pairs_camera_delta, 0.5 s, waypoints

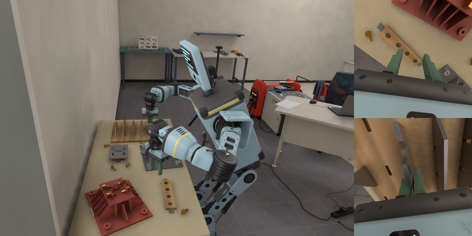R -196 46 1805, -5 91 41, -99 2 -17, 6. L -95 236 1133, -5 92 39, -70 -32 64, 44. Base. Camera 1677, 5 -92 -40

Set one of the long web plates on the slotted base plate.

R: position x=+3 y=-21 z=-14 rotation rx=+0.0 ry=+0.0 rz=+0.1 grip=-6 | L: position x=+0 y=+0 z=+0 | base forward=+0 left=+0 turn_left=+0.0
